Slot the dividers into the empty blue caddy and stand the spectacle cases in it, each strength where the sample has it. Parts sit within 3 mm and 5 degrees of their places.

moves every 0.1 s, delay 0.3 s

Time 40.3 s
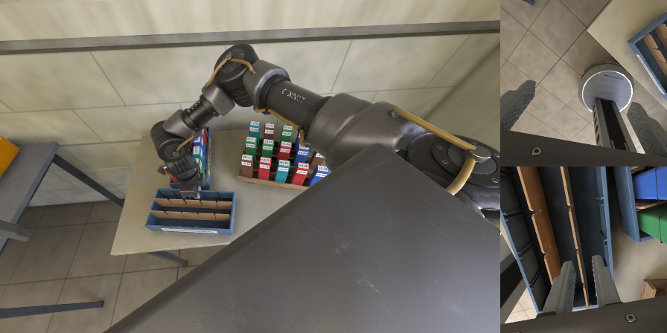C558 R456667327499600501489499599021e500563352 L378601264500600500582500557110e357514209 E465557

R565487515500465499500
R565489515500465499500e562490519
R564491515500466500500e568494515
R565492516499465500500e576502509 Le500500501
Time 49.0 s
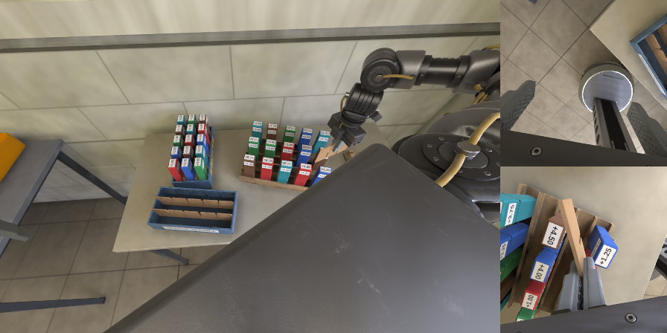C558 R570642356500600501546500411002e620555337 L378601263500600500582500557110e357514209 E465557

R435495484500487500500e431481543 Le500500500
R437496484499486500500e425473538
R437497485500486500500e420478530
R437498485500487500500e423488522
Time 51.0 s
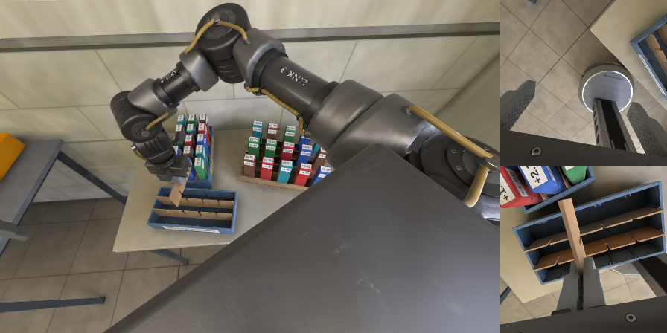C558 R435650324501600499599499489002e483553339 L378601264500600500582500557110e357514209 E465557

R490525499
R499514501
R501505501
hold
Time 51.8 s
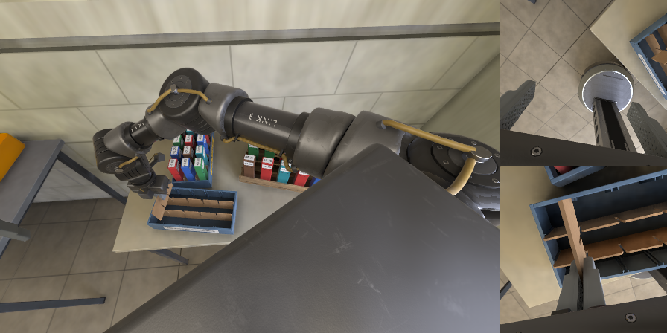C558 R420666321500600500600500492002e473566326 L378601263500600500582500557110e357514209 E465557

hold
hold
R501500500
hold
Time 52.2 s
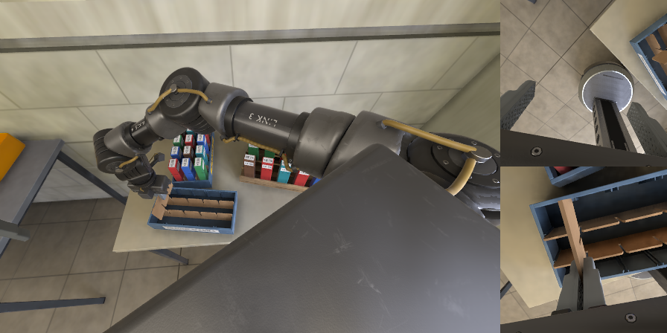C558 R421666321500600500600500492002e473565326 L378601264500600500582500557110e357514209 E465557

hold
R500508499
R499517499499499500500
R500521499
R500519499
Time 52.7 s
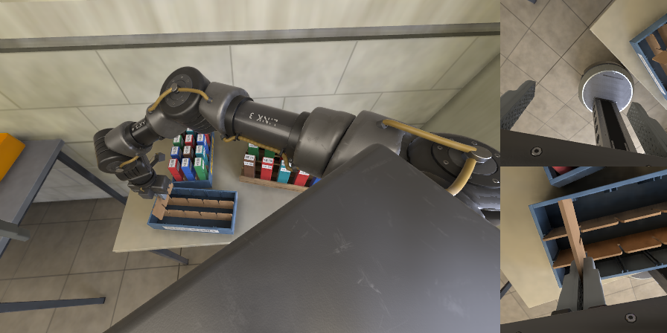C558 R421666321500600500600500492002e473566326 L378601263500600500582500557110e357514209 E465557

R500520499
R500524500
R500531500
R500534500
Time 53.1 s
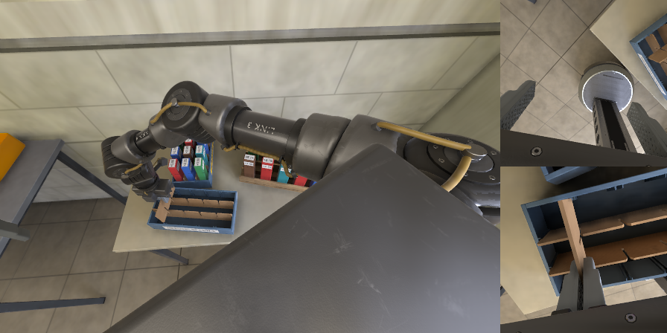C558 R420675320500600500600500493002e472573322 L378601264500600500582500557110e357514209 E465557

R500529500
R500520499
R500511499
hold
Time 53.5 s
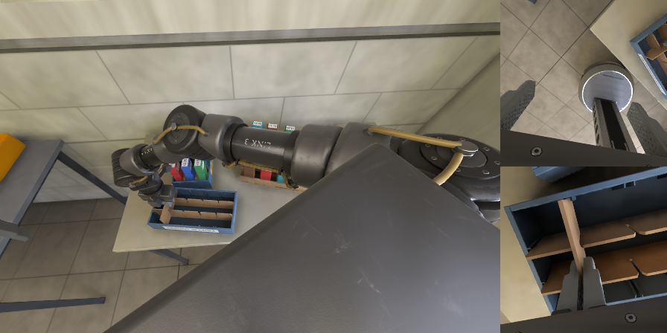C558 R420686320500600499600500493002e471583315 L378601264500600500582500557110e357514209 E465557

hold
hold
R501501499500500500520
hold
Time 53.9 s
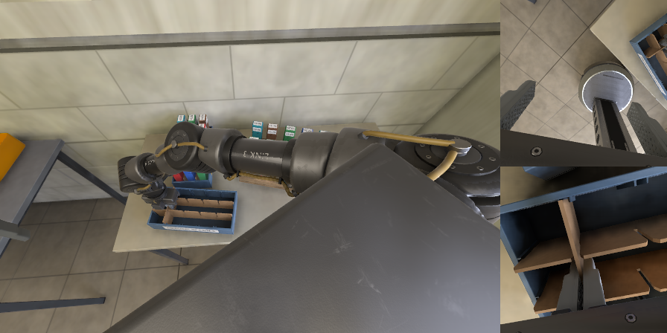C558 R420690321500600500600500493002e471585313 L378601264500600500582500557110e357514209 E465557

hold
hold
R500500500
hold
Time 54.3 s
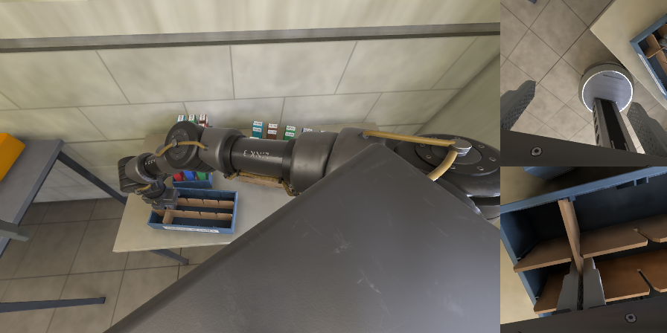C558 R420690320500600500600500493009e472585313 L378601263500600500582500557110e357514209 E465557

R500498500
R500490500
R501479501
R502466501e504474525
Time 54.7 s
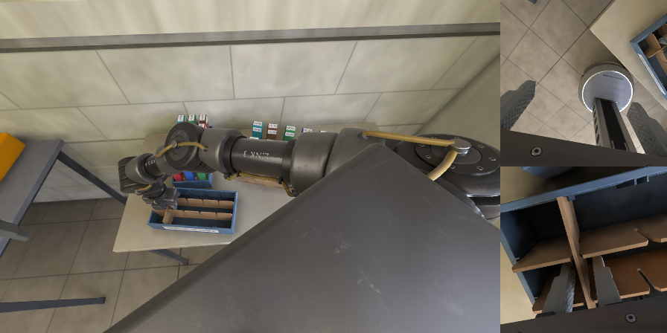C558 R420690320500600500600500493022e471585313 L378601264500600500582500557110e357514209 E465557

R506459502
R521460507500502500500
R538465512500504499500
R550472515499507500500
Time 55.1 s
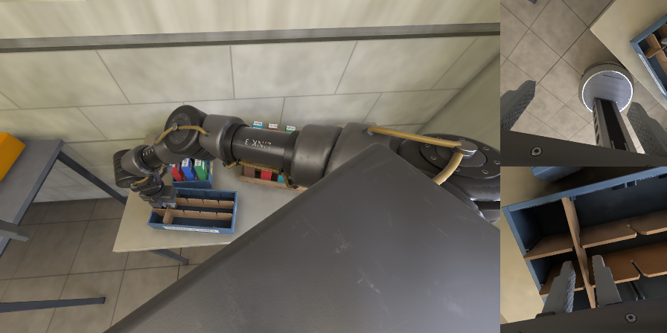C558 R421680320500600500600500493022e474575323 L378601264500600500582500557110e357514209 E465557

R556478517499510500500
R558483517499512499500
R558486517499513499500
R558488517500513499500
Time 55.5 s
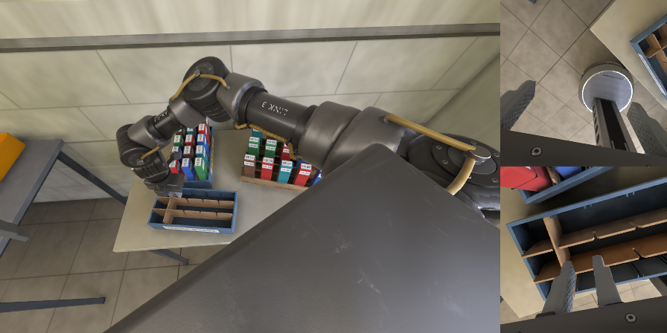C558 R440664326499600500599501483022e490563344 L378601263500600500582500557110e357514209 E465557

R560490517500513499500
R560492517499512500500
R559493517499512500500
R560493518500513499500
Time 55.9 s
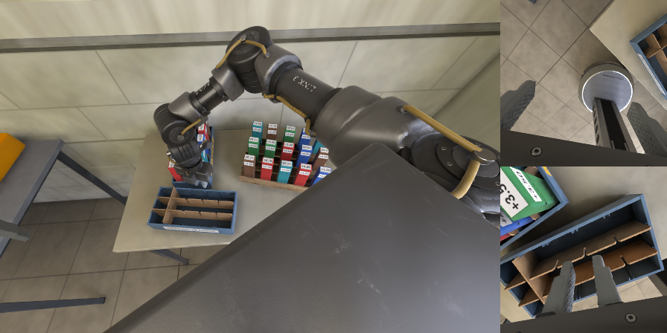C558 R462659332500600500595500467022e511559359 L378601263500600500582500557110e357514209 E465557

R560494518500513499500
R559495517500512499500
R558496517500512499500
R555497516500511500500e561495500
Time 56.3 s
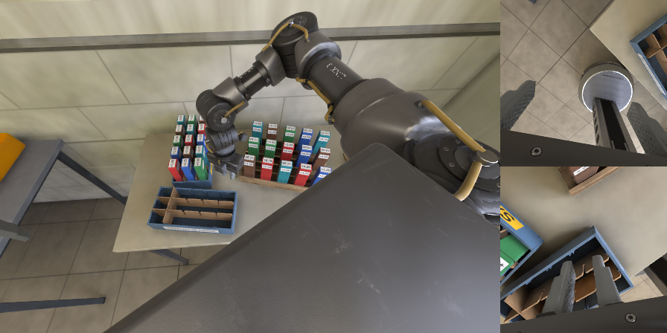C558 R487656340499600500587501450022e536557366 L378601263500600500582500557110e357514209 E465557

R549498514500508500500e554493497
R537499510500505500500
R524500507
R511500504
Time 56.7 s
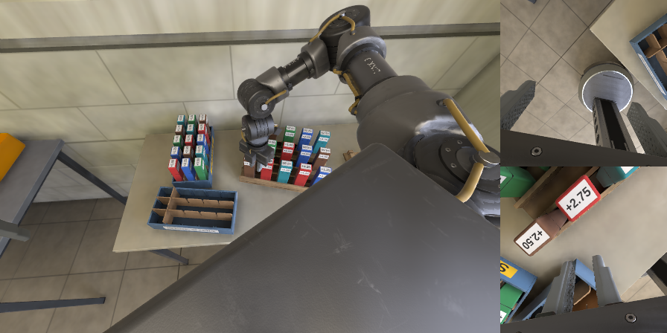C558 R511655347499600500577501437022e563555367 L378601263500600500582500557110e357514209 E465557

R503499501500500499500
hold
R499500500
B500500499
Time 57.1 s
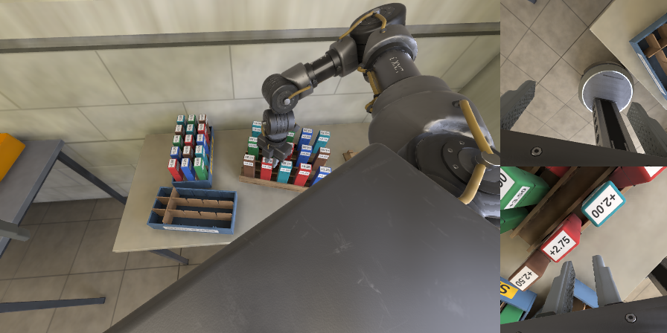C558 R520654350499600500575501434022e570554365 L378601263500600500582500557110e357514209 E465557

B500500489
B500500472
R502500500 L501500501 B500500457
B500500455
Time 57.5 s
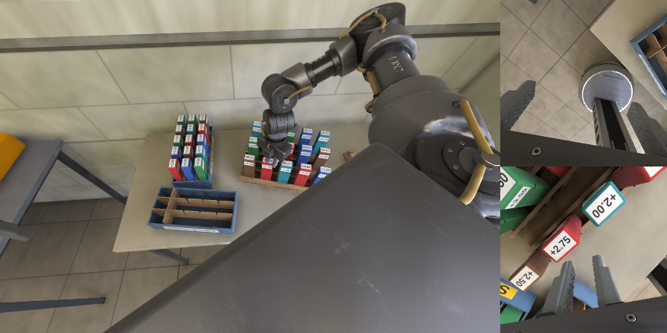C558 R520654350500600500576500434022e571554365 L378601263500600500582500557110e357514210 E465557

B500500464
B500500482
R497499498 L498500497
hold
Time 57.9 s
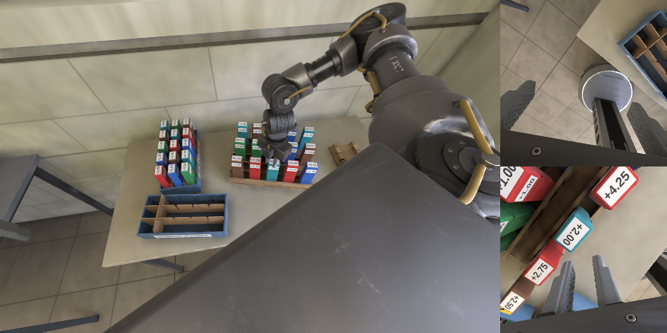C558 R520654349500600500575500434022e571554364 L378601264500600500582500557110e357514210 E465557

hold
hold
hold
hold
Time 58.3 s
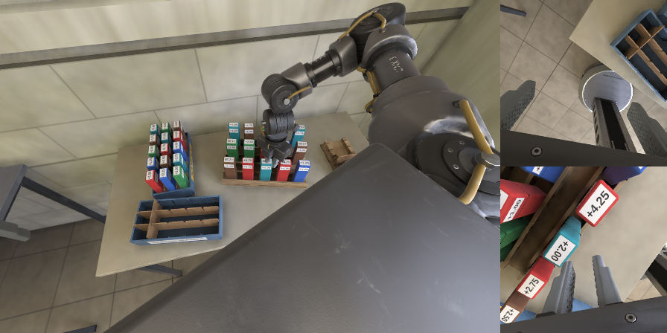C558 R520654350500600500576500434022e570554366 L378601264500600500582500557110e357514209 E465557

hold
hold
hold
hold
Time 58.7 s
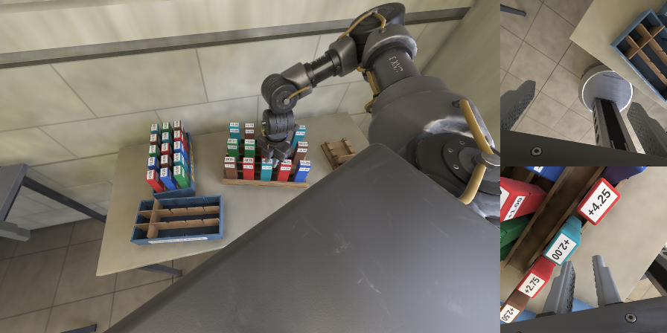C558 R519655349500600500576500434022e569554365 L378601263500600500582500557110e356514208 E465557

R512500504
R526501508500502500500
R542501512500506500500
R554501516500509500500
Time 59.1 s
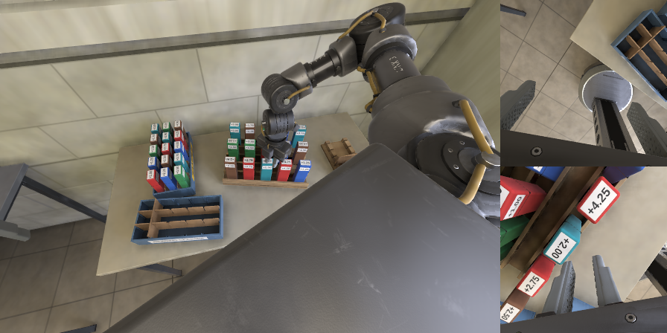C558 R520654350500600500576500435022e572554365 L378601264500600500582500557110e357514209 E465557

R561502518500512500500
R563503518500513500500
R564504519500514500500
R564504519500514500500
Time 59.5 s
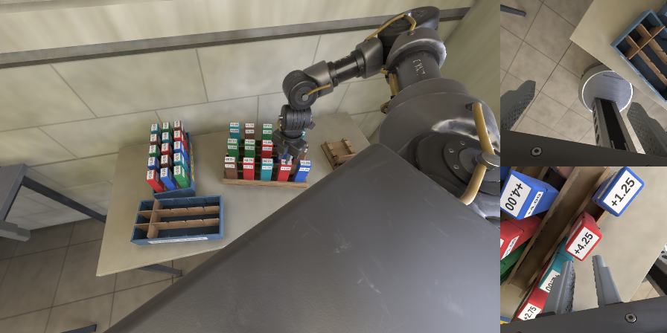C558 R539655355500600500569500427022e594555357 L378601263500600500582500557110e357514209 E465557

R564506519500514499500
R563507519500513499500
R562508519501513500500
R562510519501513500500
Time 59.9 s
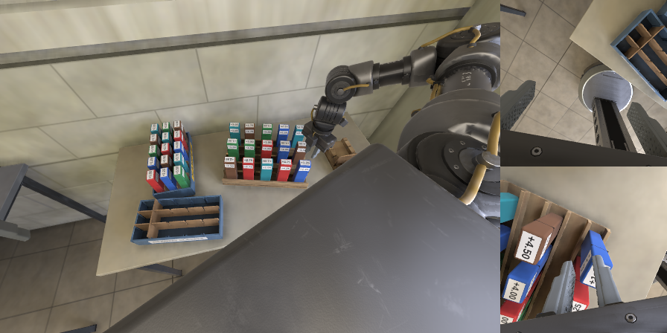C558 R566656364500600500552500415022e616555341 L378601263500600500582500557110e357514209 E465557

R562512519500513499500
R561515519500513499500
R556520517500511500500
R550524515501508500500
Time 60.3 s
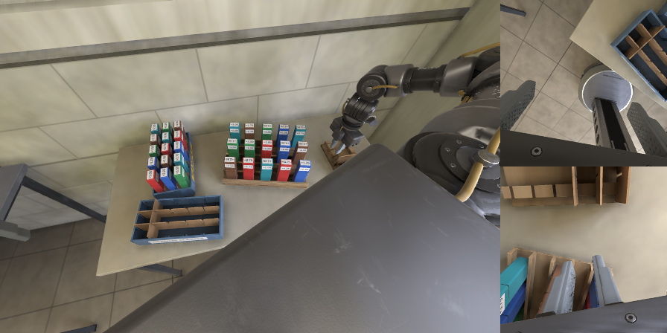C558 R593660372500600500535500406022e625556332 L378601264500600500582500557110e357514209 E465557

R533523511501504499500
R517520506
R504512502
R500504500
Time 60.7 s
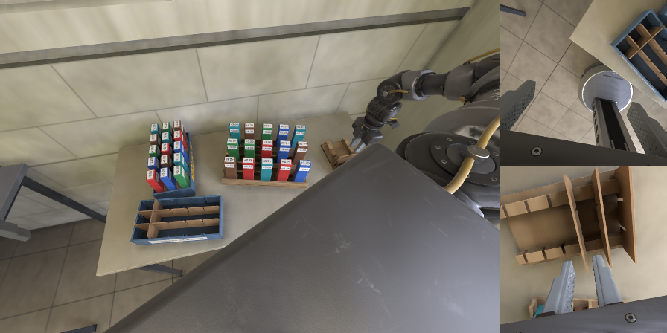C558 R616669378500600500521500402022e623558334 L378601263500600500582500557110e357514209 E465557

hold
hold
R499510500
R499520500500500501500
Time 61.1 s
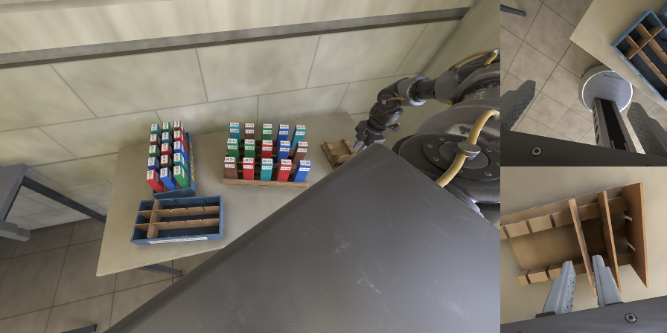C558 R619674379500600500521500402022e621559335 L378601263500600500582500557110e357514209 E465557

R499528500
R499530500
R500526499
R500518499
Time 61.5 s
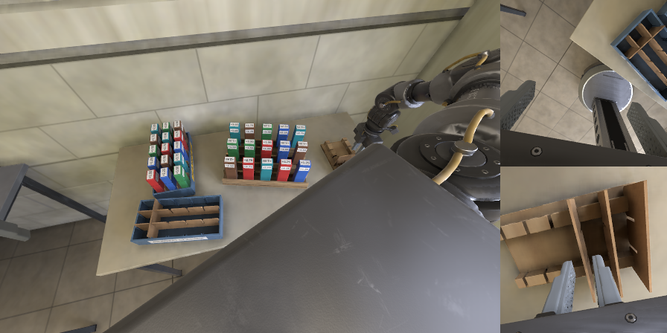C558 R619679379500600500521500402022e618563339 L378601264500600500582500557110e357514209 E465557

R500508500
R500502500
hold
R499500500500500500478
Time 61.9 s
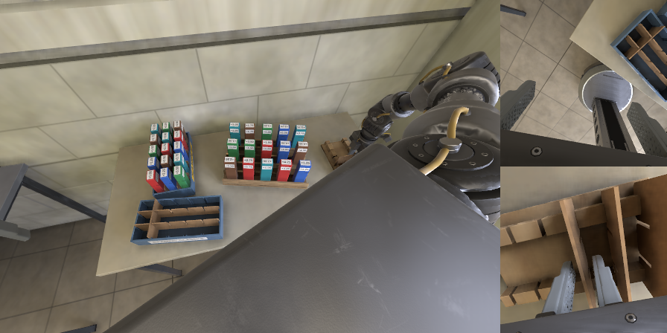C558 R618689379500600500521500402022e613568342 L378601263500600500582500557110e357514209 E465557

R500500500
hold
hold
hold
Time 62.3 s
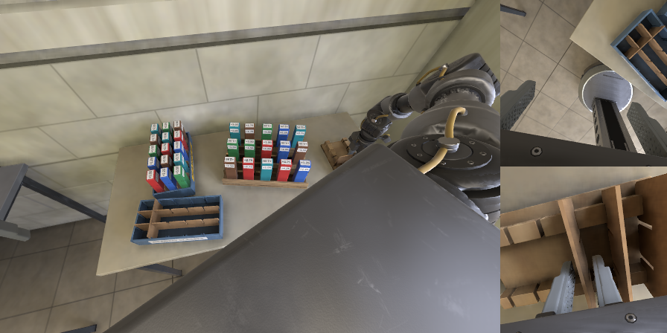C558 R618689379500600500521500402011e613568342 L378601263500600500582500557110e357514209 E465557

hold
R500488500
R500475500
R499460499
R495449497
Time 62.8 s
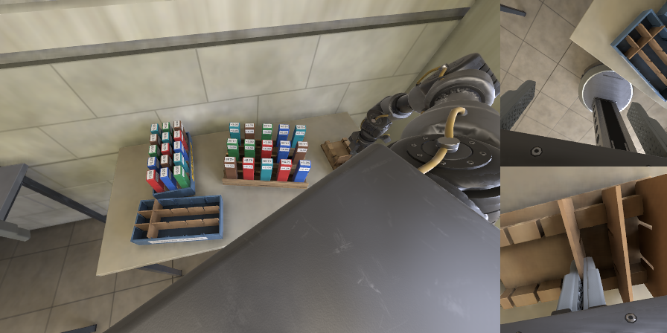C558 R618689379500600500521500402002e614567341 L378601263500600500582500557110e357514209 E465557

R484444493
R472447489499498500500
R459455485499496500500
R451464483499494500500
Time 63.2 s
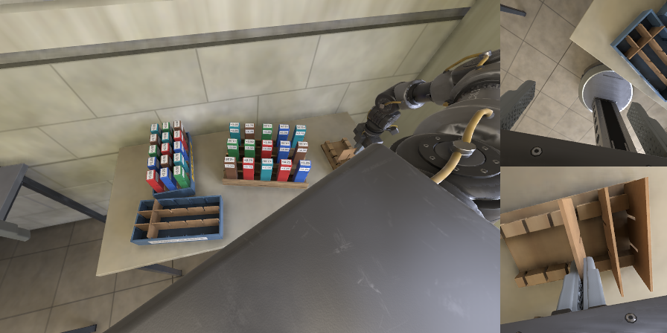C558 R615668378500600501521501402002e624557332 L378601263500600500582500557110e357514209 E465557

R446471481500491500500
R443477480499488500500
R440482479499486500500
R440486478499486500500
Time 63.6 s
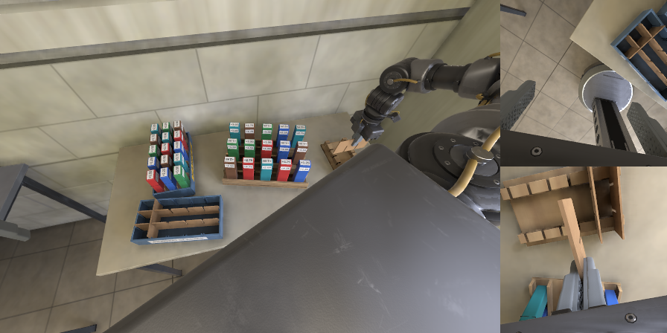C558 R599652372500600501527501404002e628555327 L378601263500600500582500557110e357514209 E465557

R439489477500486500500
R439492477499486500500e469497533 Le500500500
R439494478499485500500e461495538
R440494479499485500500e454494539
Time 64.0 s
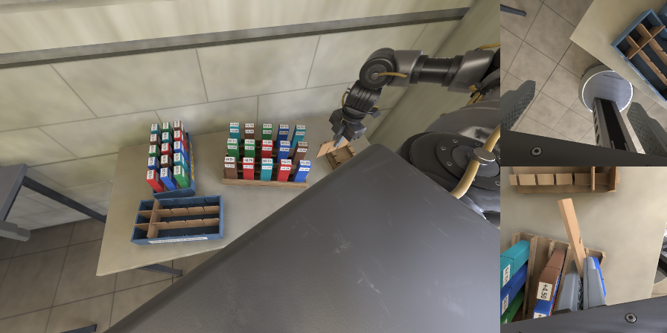C558 R575645363500600500546500411002e621555336 L378601263500600500582500557110e357514209 E465557

R439496477499485501500e447496539
R439498477500486501500e438492537 Le500500500
R439499478500486500500e430490535
R440500478500486500500e423489529
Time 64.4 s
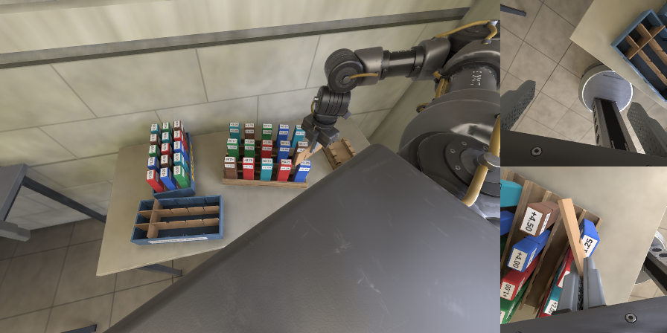C558 R549642354501600500564500423002e601553353 L378601263500600500582500557110e357514209 E465557

R440501478500486500500e422493522
R441502478499486500500e424497514
R440503477499486501500e425501507
R441505478500486501500
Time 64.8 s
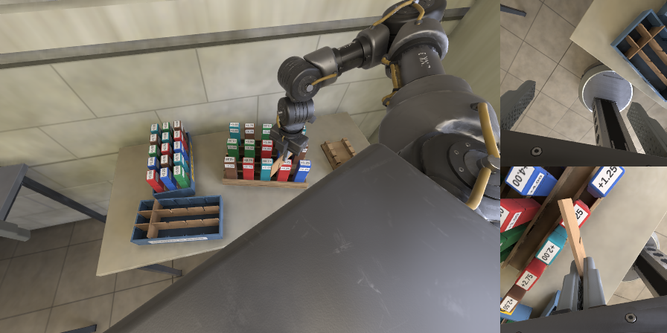C558 R523642345501600501579500438002e570548365 L378601263500600500582500557110e357514209 E465557

R441506478500485501500
R439506478500485500500
R440507478500486500500
R441508478500486501500e439506482
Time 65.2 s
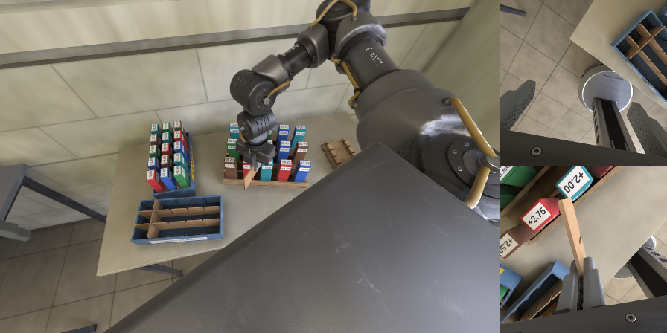C558 R498644335500600500590500456002e538550367 L378601263500600500582500557110e357514209 E465557

R442509478500486501500e442505478
R442510479500486501500
R441512478500486501500
R442513479500486500500
